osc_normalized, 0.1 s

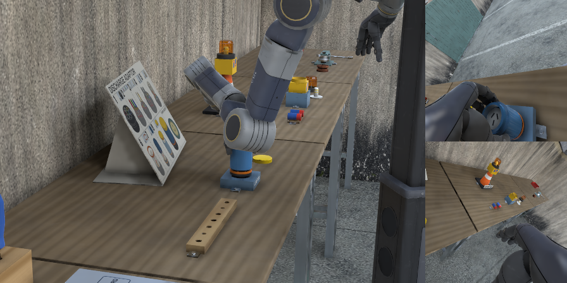R 494 -165 1191, 0 0 -100, 100 0 0, 96, tips 15 -12 123, 21 106 124, 4 106 125, -13 107 122, -28 104 102. L 418 226 961, 1 1 -100, -11 99 0, 53, tips 14 -14 125, 21 -82 125, 4 -81 125, -12 -75 122, -27 -76 109. Base. Camera -1305 765 1494, 93 -25 -27, -25 -97 1

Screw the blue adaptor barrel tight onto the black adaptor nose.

[0.004, 0.007, 0.000, 0.000, 0.000, 0.000, -1.00, 0.000, 0.000, 0.000, 0.000, 0.000, 0.000, 0.000, 0.000, 0.000, 0.000, 0.000, 0.000, 0.000, 0.000, 0.000, 0.007, 0.001, 0.001, -0.001, -0.003, -0.312, 0.22, 0.000, 0.000, 0.000, 0.000, 0.000, 0.000, 0.000, 0.000, 0.000, 0.000, 0.000, 0.000, 0.000, 0.000, 0.000, 0.000, 0.000, 0.000]
